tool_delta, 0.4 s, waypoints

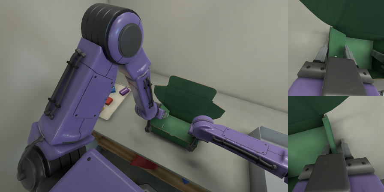R 286 643 283, 26 93 25, 84 -9 -54, 33. L 91 594 395, 40 81 44, 83 -12 -54, 51. Base. Head 34 49. Camera 663, 0 75 66, 100 0 0

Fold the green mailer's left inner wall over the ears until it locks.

R497499506500499500501 L491494511519499500490 B500500500 E499500
